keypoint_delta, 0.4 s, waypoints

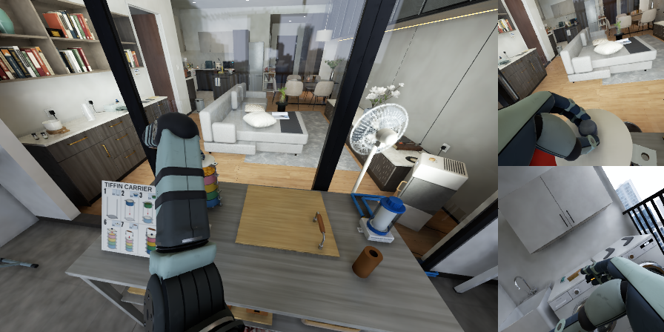R 534 359 -438, 70 6 71, 71 -10 -69, 81, tips 13 -10 103, 18 89 104, 3 90 105, -11 90 102. L -224 403 674, 51 83 24, 39 2 -92, 19, tips 13 -25 104, 19 -55 105, 5 -56 105, -9 -36 47. Base. Head 56 34. Camera 700, 0 56 83, 100 0 0

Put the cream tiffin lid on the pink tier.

R500500500500500500500500500 L500511498495499513507500486t502481493i499511496m500508497r500500500 B500500500
